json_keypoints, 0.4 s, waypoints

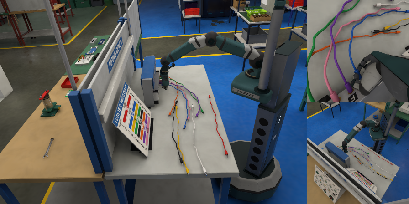R 645 324 56, 64 -21 -74, -63 41 -66, 2, tips 19 34 106, 20 57 108, 6 45 63. Base. Camera -484 1439 964, 62 -55 -55, -70 -71 -9
{"arm": {"points": [568.7, 349.1, 145.1, 652.3, 319.4, 63.5, 638.3, 328.6, 48.8], "thumb": [18.9, 33.6, 106.3], "index": [19.8, 57.1, 107.6], "middle": [6.4, 44.9, 62.6]}, "base": [0.0, 0.0, 0.000]}

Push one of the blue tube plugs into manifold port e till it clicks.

{"arm": {"points": [576.1, 356.1, 144.7, 659.3, 327.3, 62.6, 646.7, 335.7, 49.3], "thumb": [19.3, 43.2, 102.1], "index": [20.5, 49.0, 103.4], "middle": [6.4, 44.8, 62.6]}}
